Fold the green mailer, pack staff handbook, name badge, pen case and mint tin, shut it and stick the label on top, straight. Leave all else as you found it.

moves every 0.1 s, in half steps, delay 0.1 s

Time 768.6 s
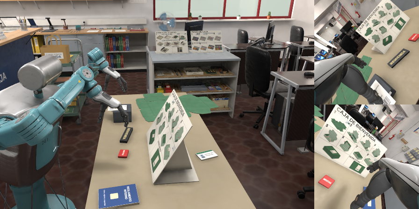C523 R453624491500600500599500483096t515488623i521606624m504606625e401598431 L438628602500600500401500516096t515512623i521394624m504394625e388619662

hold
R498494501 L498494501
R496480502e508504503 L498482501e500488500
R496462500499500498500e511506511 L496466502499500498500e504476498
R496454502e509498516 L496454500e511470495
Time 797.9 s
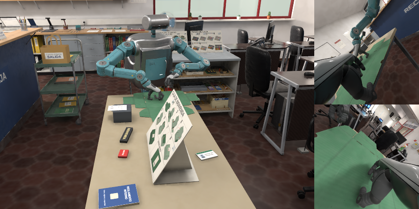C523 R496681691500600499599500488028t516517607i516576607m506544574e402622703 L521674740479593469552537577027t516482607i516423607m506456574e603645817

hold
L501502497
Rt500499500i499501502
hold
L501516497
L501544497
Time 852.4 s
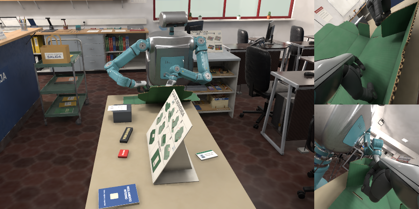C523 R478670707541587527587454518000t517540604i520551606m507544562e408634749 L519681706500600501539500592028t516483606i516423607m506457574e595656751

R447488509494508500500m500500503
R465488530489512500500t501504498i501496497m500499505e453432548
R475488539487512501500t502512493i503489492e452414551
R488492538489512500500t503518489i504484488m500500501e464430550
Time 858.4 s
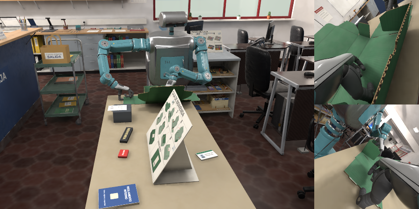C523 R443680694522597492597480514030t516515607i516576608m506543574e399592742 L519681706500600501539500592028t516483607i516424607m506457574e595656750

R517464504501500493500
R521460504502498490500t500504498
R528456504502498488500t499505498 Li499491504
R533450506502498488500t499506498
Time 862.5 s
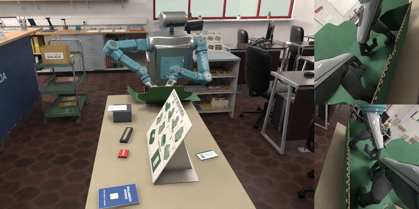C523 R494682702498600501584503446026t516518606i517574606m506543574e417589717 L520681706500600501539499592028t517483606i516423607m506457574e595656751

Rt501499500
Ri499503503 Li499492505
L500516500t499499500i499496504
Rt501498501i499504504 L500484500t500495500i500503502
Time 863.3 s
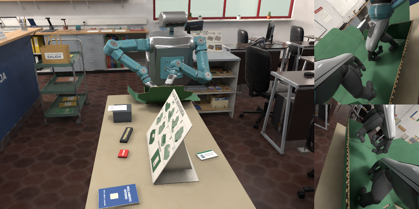C523 R494682702498600501584502446026t516518606i517574606m506543574e417588717 L521668706498600502541499591022t517478606i516426608m506457574e594653747

L584456473500520526500t500499500i500505500e607484518
Ri498507505 L602476468501522528500t500499500i500505500e618490544
Rt501498500i498508505 L605484467501522528500t500497500i500505500
R496522502 L607488466499522529500i501505500
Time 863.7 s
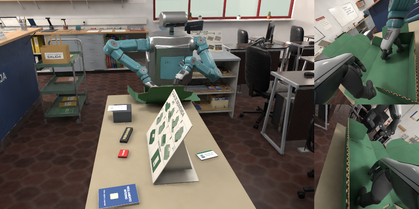C523 R494681702498600501584502446026t516518607i517574606m506543574e417588717 L538659700480598504554508584018t517477607i517431608m506457574e614649749

Rt502498500i498509505 L605490467499522529500t501497500i501505500
Ri498510505 L600498458500520530500t501497500i501505500
L590510445500520530500t500497500i500505500
Ri498511505 L564532430499522529500t500497500i500505500
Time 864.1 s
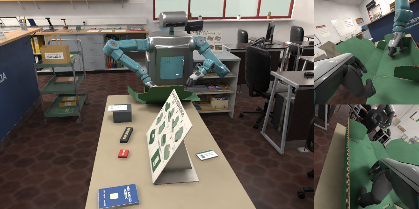C523 R494681702499600501584502446026t516518606i517574606m506543574e417589717 L559657693461592508563521575011t518473607i518437608m506457574e632645760

L534554421499522529500t500497500i500505500
Ri498512506 L511576428499518524500t500496500i500505500
Ri498513506 L504588446499514518500t500496500i500505500
L501568471500510511500t500496500i501505500
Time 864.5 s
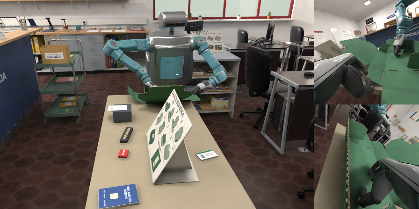C523 R494681702499600501584502446026t516518606i517574606m506543574e417589717 L565668678445582514568534565004t517468607i518443608m506457574e626646755

Ri498514506 L500532489t500496500i501505500
Rt503497501 Lt500496500
Ri498515506 L499502498499498498500
Lt500497500
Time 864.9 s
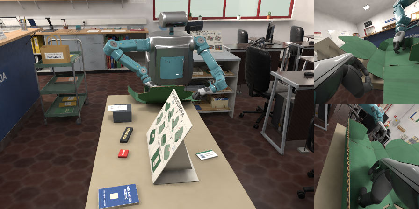C523 R494681702499600501584501446026t516518606i516574607m506543574e417589717 L565674676443580516569536563000t517464607i519448608m506457574e621647751

Ri498516506 Lt500497500i500501500
Ri497517506 Lt500496500
Lt500495499
Ri497517505 L503504497t501494496i501506496m500500499
Lt501495497m500500497
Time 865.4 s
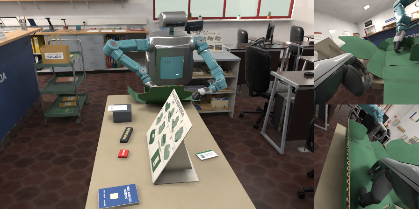C523 R494681702499600501584501446026t516518607i516575607m506543574e417589717 L565674676443581515568536563000t517460607i519448609m506457574e621647751

Ri497518505 Lt500499498i500503498
Lm500500497
Lm500500497
Rt503496500i497518505 Li501501499m500500497
L493510494
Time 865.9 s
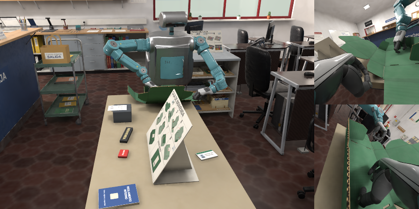C523 R494681702499600501584501446027t516518607i516576607m506543574e417589717 L565674676443581515568536563000t517461606i519449607m506457570e621647751

L479528487498502501500
L463536483
L447522488t501499499
L434502504495502498500
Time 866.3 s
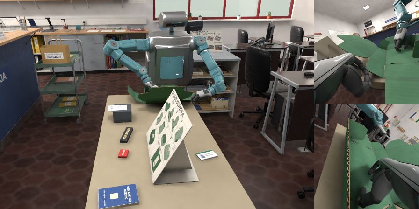C523 R495681702499600501584501446029t516516607i516577607m506543574e417589717 L563678674443581514568537563000t517461606i520451606m506457568e618647749

Rt501498500i498512504 L440484527485508495500
Rt499505499i500498501m500500499 L452476546475512493500
Rt499510498i501491498m500500497 L458478555468514492500i499498501
Rt499515497i502487497 L454486556466516491500t500498500
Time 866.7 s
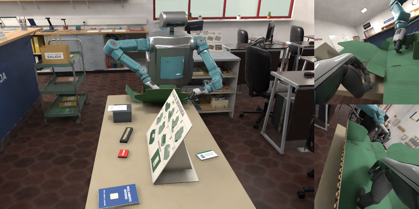C523 R494681703499600501584502446031t517515607i516578607m506543574e417588717 L556673675444582506569543558000t517462605i520451605m506457568e618649752

Rm500500497 L448492552468516490500i500498502
Rt501506500i500498501m500500497 L441498546469514487500
Rt501500501i499504503m500500497 L433502537473510487500
Rt501498501i499506503m500500497 L426510525477506488500
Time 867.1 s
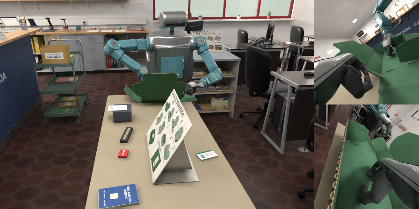C523 R494682703497600502584503446016t515523605i518566604m506543570e418589717 L550667684448585489576552540000t517462605i520450605m506457568e621653760

Rt501497502i499507504m500500497 L431496507480502489500t501497499i500502499
Rt500496502 L433500496483500490500t502490494i502508494
Ri498508504m500501499 L435510480485500489500t501491495i501508495m500500497
Rt500496502m500500501 L442522466485500489500t501496498i501503498
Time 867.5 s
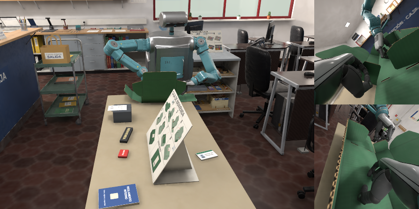C523 R494682703498600502584503446017t516523605i518567604m506544566e417589717 L535668687455586478581550530000t518460605i519450606m506457568e615655759

Ri498508503m500500503 L452534459485500491500t500500501i500499501m500500497
Rt501496501m500500504 L465534463488498492500t500501500m500499498
L482522477t500500499m500499501
Rm500500503 Lt500499500
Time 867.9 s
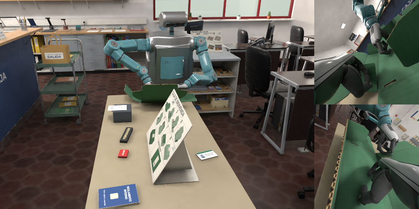C523 R495682702498600502584503446019t516522605i517570604m506544569e418589716 L525673679460587469584548526000t517461606i520449607m507456565e606656754

Lt501497499i501502499m500500503
Rt501496502 Lt502490495i502508495
Rm500500501 Lt501491495m500499498
Lt500496498i501503498m500500497
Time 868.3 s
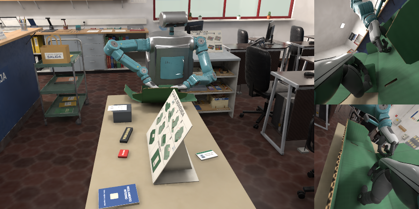C523 R495682702498600502584503446020t516522605i517570605m506544571e418589717 L524674678461587468584547526000t518460605i520450607m507456567e605656754

Rm500500501 Lt500501500i500499501m500500497
Rt500496501 Lm500500499
Li500499500m500500501
L493502499500502500500m500500503
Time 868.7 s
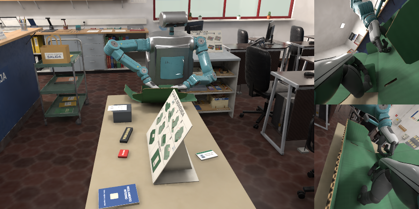C523 R495682702498600502584503446020t516522605i517571605m506544573e418588716 L524674678461587468584547526000t517462606i520449607m507456564e605656754

L485502500500506500500t501494497i501505497m500501503
L478502500500508500500t502487492i503511492m500500502
L478502499502506499500t503483489i504514489m500500498
L476500499502506499500t502488492i503510493m500500497
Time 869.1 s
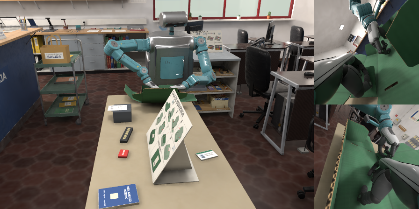C523 R495682702498600502584503446020t516522605i517571605m506544573e418589716 L521674679460586470585547522000t517460605i520450606m507456567e604655753

L477502501500506500500t502487492i503511493m500500497
L485502500500504500500t502490495i502508495m500500497
Lt502492496i502507496m500499498
L499502498t502489495i502509495
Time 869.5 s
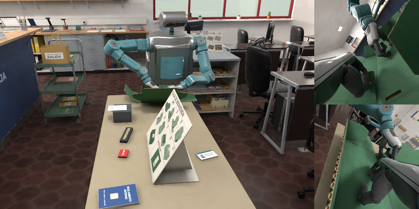C523 R495682702498600502584503446020t516522605i517571605m506544573e418589716 L518674679459587471586547520000t517460605i520450606m507456563e601655751

Lt502487493i502511493
Lt502485491i503513491
Lt503484489i504515489
Lt503482488i503517488
Lt503485490i503514490m500499499
Lt502489493i502510493m500499498
L505496502t501494496i501505496m500499497
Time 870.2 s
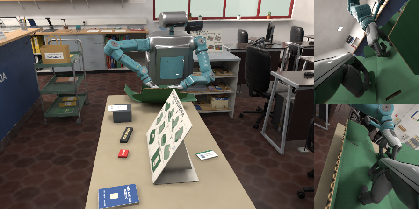C523 R495682702498600502584503446020t516522605i517571605m506544573e418589716 L518674679459587471586547520000t517459606i520450607m507455562e601655751

L523480512t501498498i501501499
L540468518t500501499i500499500m500500501
L551470518i500499500m500501504
L556478513m500502506
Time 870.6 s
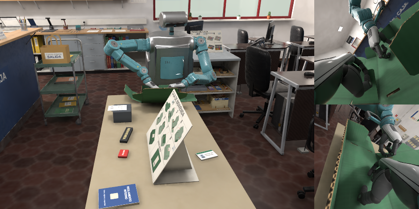C523 R495682702498600502584503446020t516522605i517571605m506544573e418589716 L522670681459587471586547520000t517460605i520449607m507454560e606655752

L560482507m500502505
L553482502505504496500t501494497i501505497m500501504
L533478497514508487500t502487492i502512492
L517474493522512480500t503484489i503515489m500499499
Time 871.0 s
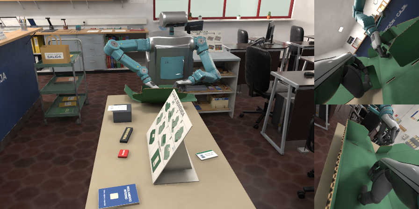C523 R495682702498600502584503446020t516522605i517571605m506544573e418589716 L534666684460587472587546519000t517460605i520449606m507456566e615653755

L510472492523514477500t502488492i502511492m500500497
L509472490525516477500t502492495i502507495m500500497
L507472491525516477500t501497498i501502499m500500497
L499470492525514477500t501502500i501498501m500500497
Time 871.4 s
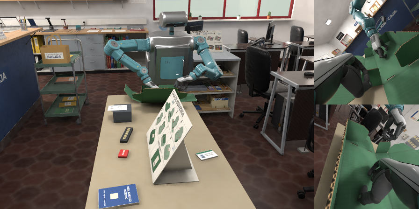C523 R495682702498600502584503446020t516522605i517571605m506544573e418589716 L538660683472595490594529517000t517460604i520450606m507456564e614643743

L491474493524514475500m500499499
L482478493524514475500i500498501m500500502
L474484494525514477500t500499499i500501499m500500504
L474490496520512481500t501491495i501508495m500501504
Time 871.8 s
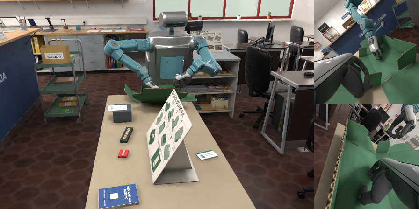C523 R495682702498600502584503446020t516522605i517571605m506544573e418589716 L537655683489599509599510510000t518462605i520448607m507455563e607631731

L486496497511506489500t502484491i503515490m500500502
Lt503484490i504514490m500499498
L499502498499500498500t502487493i503511493m500500497
L499502498t502493496i502506496m500500497
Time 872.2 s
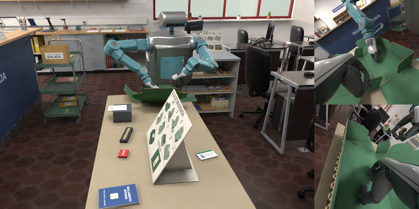C523 R495682702498600502584503446020t516522605i517571605m506544573e418589716 L534653683499598519600500505000t517459604i520450606m507456565e600625726

Lt501496498i501503498m500500498
L499510498t501500499i501499499m499500500
L499522498t500507501i499490501m500500502
L498530496503500501500t500513502i499484502m500501507
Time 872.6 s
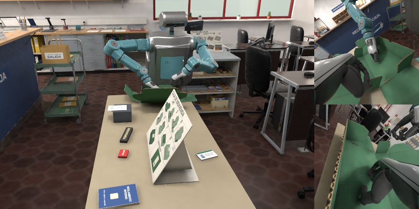C523 R495682702498600502584503446020t516522605i517571605m506544573e418589716 L534654683500598518600500505000t517460604i520449606m507456563e600626726

L498532496t500513504i498486502m500503509
L497532497t500508501m500501508
L497532497t500502500i499498500m500499505
L498532496
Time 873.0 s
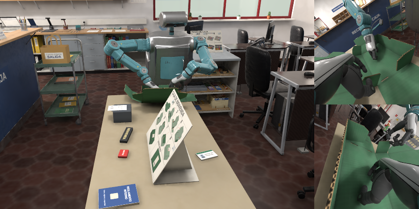C523 R495682702498600502584503446020t516522605i517571605m506544573e418589716 L533660683499598519600500505012t517473607i518433608m506458572e599628727

L498530496t500499500i500501500
L497522499
Li500501500
L499502498t500499500i500501500
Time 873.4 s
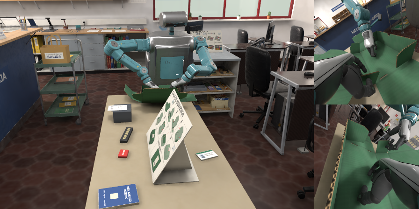C523 R495682702498600502584503446020t516522605i517571605m506544573e418589716 L533665683499598519600500505012t517472606i518434608m507456574e598630728

hold
Lt500499500i500501500
hold
Li500502500
Lt500496500i500505500
Lt500496500i500505500
Lt500496500i500505500
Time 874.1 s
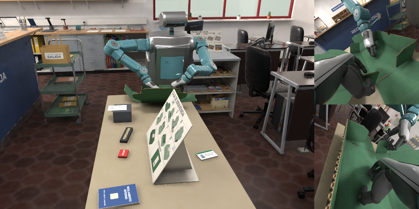C523 R495682702498600502584503446020t516522605i517571605m506544573e418589716 L533666683499598519600500505009t518470606i518437608m507456574e598630728

Li501505500
Lt500503500i501505500
Lt500503500i501505500
Li500505500
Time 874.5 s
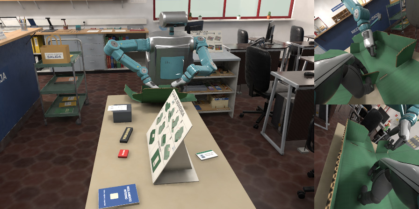C523 R495682702498600502584503446020t516522605i517571605m506544573e418589716 L533665683499598519600500505003t517468606i519443608m507456574e598630728

Lt500499500i500501499
Lt501492497i501506496m500500498
Lt500497500i500502500m500500501
Lt500498500i500500501
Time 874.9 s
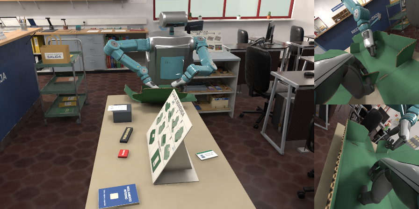C523 R495682702498600502584503446020t516522605i517571605m506544573e418589716 L533666683499598519600500505001t518468606i519448607m507456573e598630728

Lt501494497i501504498m500501499
Lt502486493i503511492m500500497
Lt502482489i503514488
L498502510493500499500i503513490m500500497
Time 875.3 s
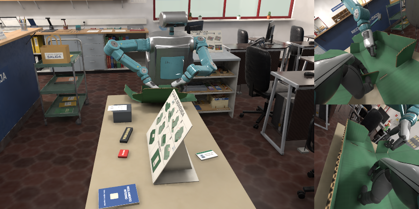C523 R495682702498600502584503446020t516522605i517571605m506544573e418589716 L533665683499598519600500505000t518465606i520451606m507456573e598630728

L494504522482500499500t502481489i503516489m500500497
L492506532476500499500m500500497
L491510534476500499500m500500497
L492516534475500497500t502480488i503515488m500500497
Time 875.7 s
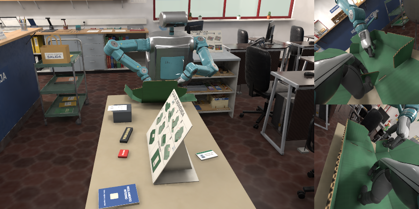C523 R495682702498600502584503446020t516522605i517571605m506544573e418589716 L532666686500600508600500504000t518465606i520451607m507454570e602634731

L492520532475500497500
L491524530476500499500m500500497
L490528528476500499500
L492530527476500499500
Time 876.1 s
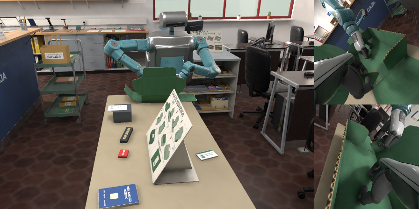C523 R495682702498600502584503446020t516522605i517571605m506544573e418589716 L530668692501599489600499504000t518465606i520451607m507453568e608639737

L493534525477500501500
L495530515486500502500
L498526505
L497522499
